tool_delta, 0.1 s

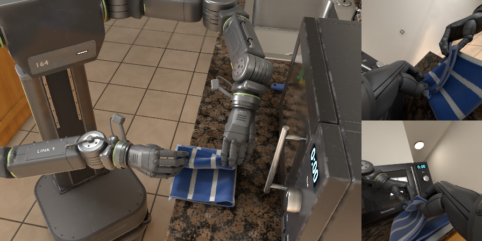R 11 572 520, 93 27 24, 35 -52 -78, 0, tips 13 39 101, 18 50 106, 4 49 106, -11 43 102, -24 44 92. L 116 572 511, -6 98 -20, 28 21 94, 0, tips 15 -37 103, 18 -51 107, 3 -48 106, -11 -40 103, -24 -42 92. Camera 1545, 1 67 74, 100 -2 0

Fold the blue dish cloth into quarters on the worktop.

R481503497500500500500t506530479i498476488m500487494r500500500l500500500 L499490518t504466476i497528486m501514493r500499500l500500500
